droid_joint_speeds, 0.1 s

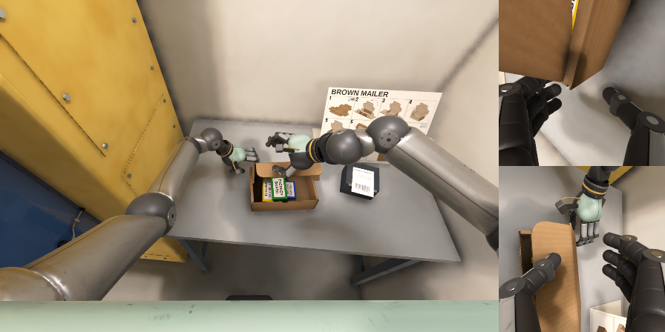R joints 39 47 -46 119 -58 -28 118, 546 -83 1109, 46 52 -72, 84 2 55, 53, tips 0 -36 145, 23 34 147, 0 34 146, -23 34 147. L joints 39 -5 1 37 -53 -55 -24, 658 0 897, 13 -53 -84, -21 81 -55, 52, tips 0 36 145, 23 -34 146, 0 -34 146, -23 -34 147. Torso joints 927. Base. Head 0 54. Camera 128 -1 1643, 58 0 -81, 0 -100 0

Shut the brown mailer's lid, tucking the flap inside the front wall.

[-0.20, -0.10, -0.01, -0.60, 0.08, 0.62, -0.25, 0.58, 0.000, 0.000, 0.000, 0.000, 0.000, 0.000, 0.000, 0.000, 0.000, 0.000, 0.000, 0.000, -0.01, 0.00, 0.00, 0.01, 0.00, 0.00, 0.00, 0.58, 0.000, 0.000, 0.000, 0.000, 0.000, 0.000, 0.000, 0.000, 0.000, 0.000, 0.000, 0.000, 0.001, 0.000, 0.000, 0.00, 0.00, 0.00]
